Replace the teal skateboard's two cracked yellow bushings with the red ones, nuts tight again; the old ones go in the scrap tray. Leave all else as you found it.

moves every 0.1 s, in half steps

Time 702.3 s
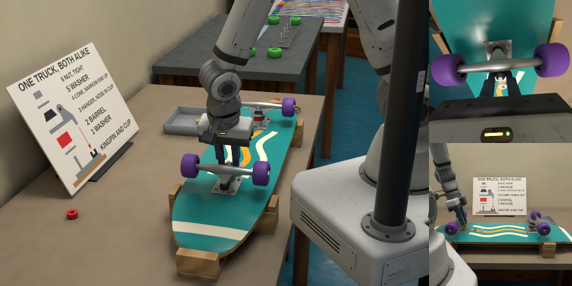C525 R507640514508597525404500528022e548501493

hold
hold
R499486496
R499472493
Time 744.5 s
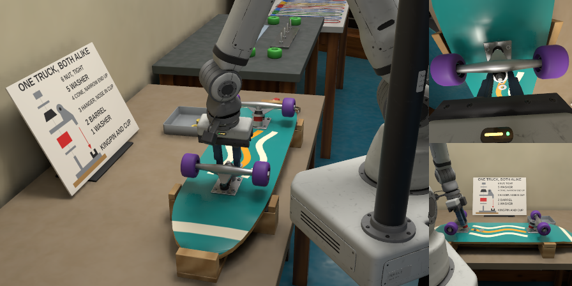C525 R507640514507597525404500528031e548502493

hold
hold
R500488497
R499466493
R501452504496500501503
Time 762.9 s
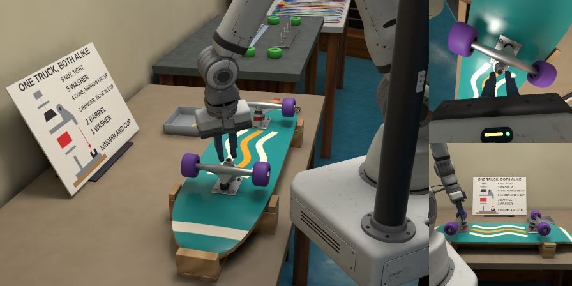C525 R506633514508597525405515471018e553499492

R494502497493408476500
R499510499496440484500
R501516501499474493492
R504512501
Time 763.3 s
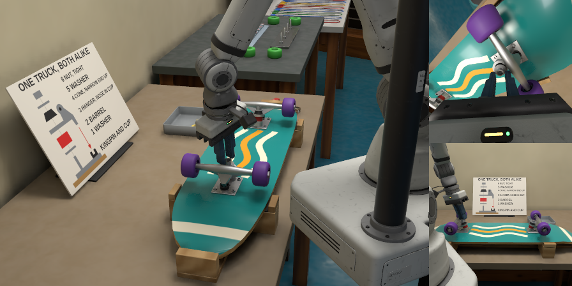C525 R505635514508597525429523433015e551500492

hold
R503504500499502501496
R503504500500510503500
R504504501503546511496
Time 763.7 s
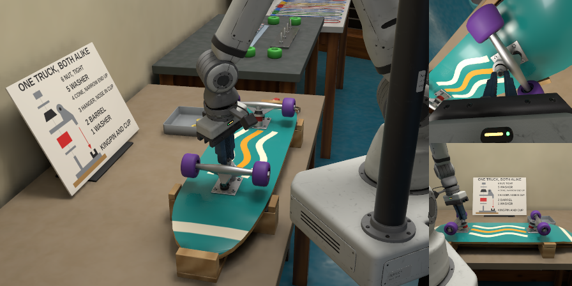C525 R506635514507597525428522434013e551500492

R506504503507588521500
R507504502508612528500
R507504502508618528500
R506504500507618530500
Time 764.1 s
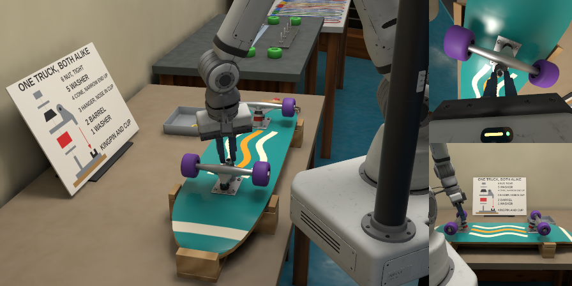C525 R507635514507596525400509496013e552500492

R507504499507618530500
R506504497508618531500
R504504496508618531500
R503506497507618530500
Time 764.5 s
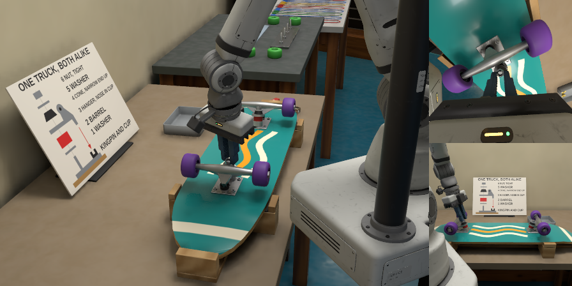C525 R508635514507596525429487569013e553499492

R501506496507610527500
R500504497504572518500
R500504500503530509510
R499504501500508503505
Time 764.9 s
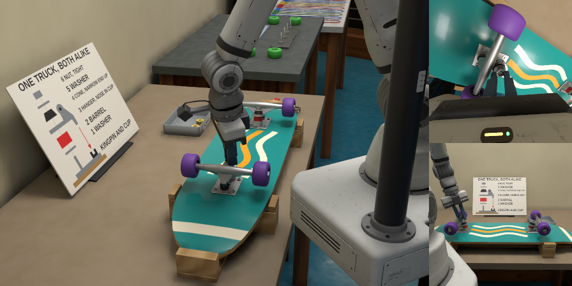C525 R508635513507597525474478594013e553499492

hold
hold
hold
hold
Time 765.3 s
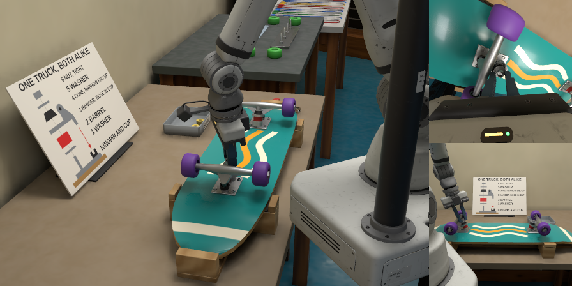C525 R508636513507597525475477594018e552499492

R500498500499494499500
R500490500497468491500
R500484500496438484500
R500486503495416477500
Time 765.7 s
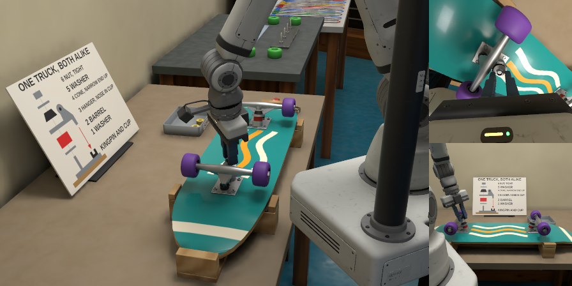C525 R508634513507597525455481587018e554499492

R499494504493406476500
R496498504493402476500
R494498503493400476500
R493498501495400474500
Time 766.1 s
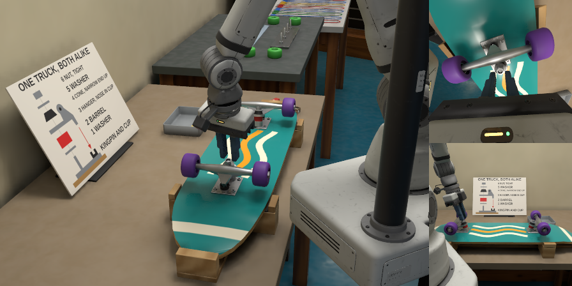C525 R507633514507597525408497540018e554498492

R493500501493402473500
R493502501492402474500
R494500500492400474500
R494500497493400476500
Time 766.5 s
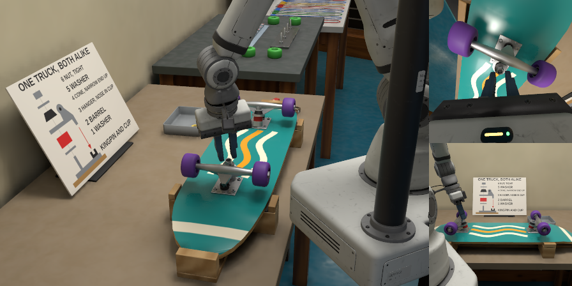C525 R506634514508597524403513480018e553499492

R494502497495408477500
R499510499496440484500
R503516500
R503512500
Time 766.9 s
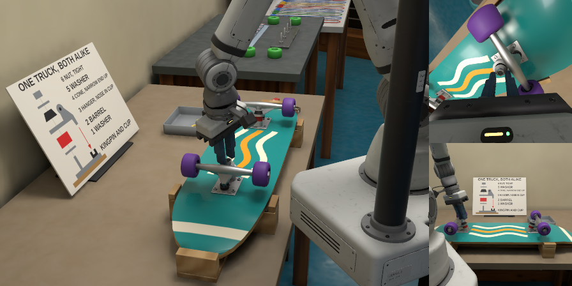C525 R505635514508597525429523434018e551500492

R501506501500500500500
R501502499
hold
hold
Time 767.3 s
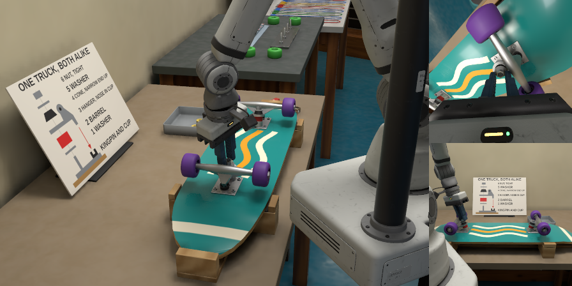C525 R506636514508597525429523433018e551500492

R500500500500500500492
hold
hold
R500500500500500500495
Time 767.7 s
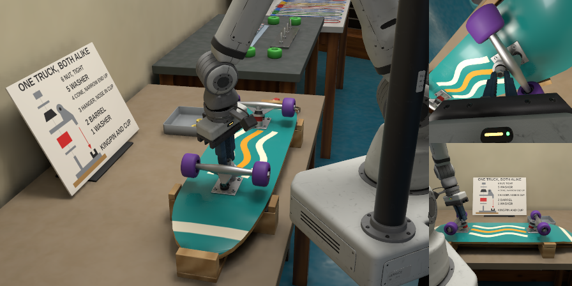C525 R506636514508597525429523433013e551500492

hold
R501498501501528507500
R503498503504572518500
R506498503507604527500
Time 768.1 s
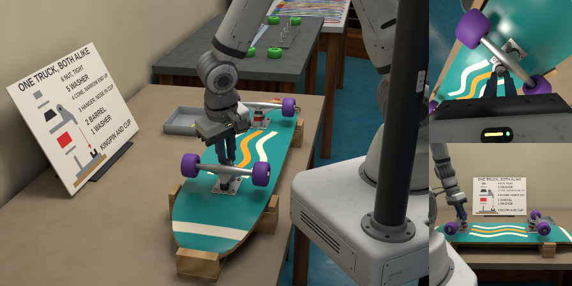C525 R506636514508597525410517460013e551500492

R506498503510614530500
R506500500510616530500
R506500500508616528500
R504500499507616530500
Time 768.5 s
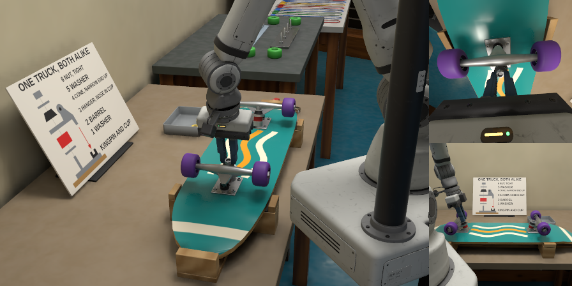C525 R507636514508597525404500529013e552500492

R506500497508616531500
R504500496510614530500
R503500497508614528500
R501500496505588523500
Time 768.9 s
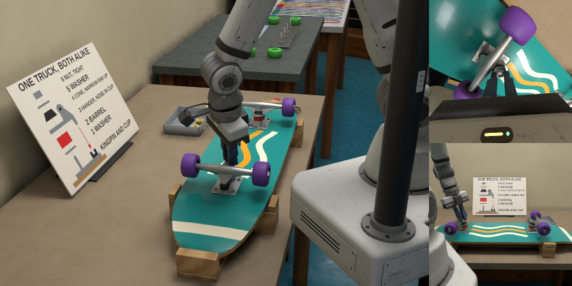C525 R508636513508597525465479591013e552499492

R501500499503544511510
R500500500500512503505
hold
hold
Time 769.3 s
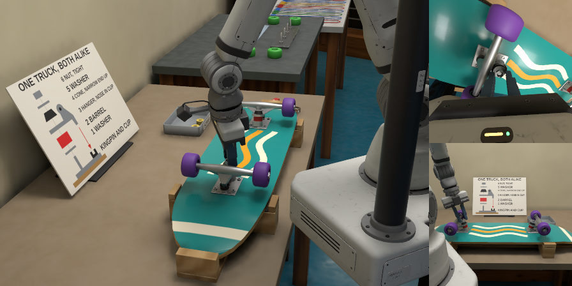C525 R508636514508597525475478594018e552499492

hold
R500494500499480496500
R501486501496448487500
R501484501495422480500
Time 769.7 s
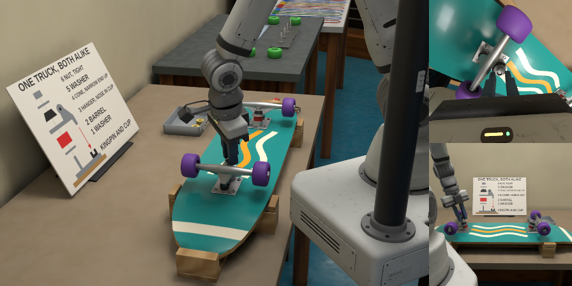C525 R508634514507597525453482587018e553499492

R497490503495408477500
R494496503493404476500
R493498504493402473500
R494500503493400473500
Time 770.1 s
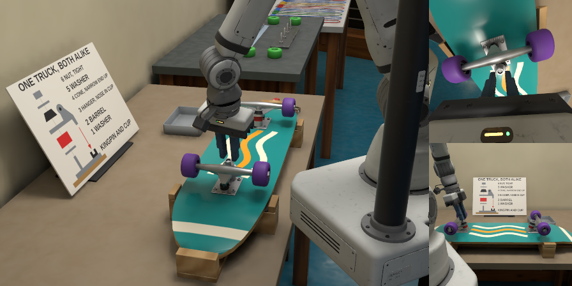C525 R507633514508597525408498538018e554499492

R494500503493400476500
R494500500493400476500
R494500500493402476500
R493500498493402473500
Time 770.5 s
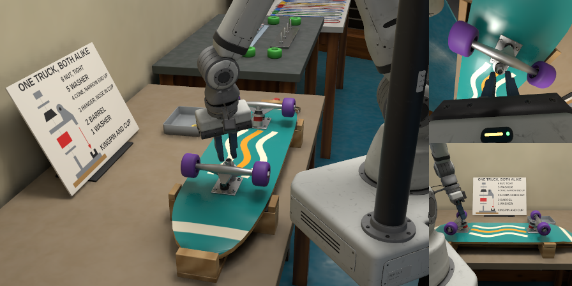C525 R506634514507597525403513478018e553499492

R494500497492402474500
R497506497495424480500
R501514499497462491492
R503516500
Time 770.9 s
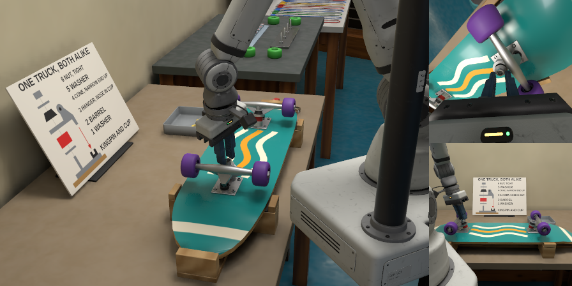C525 R506635514508597525429523433014e551500492

hold
R501504501500500500495
hold
R503504503501530507500
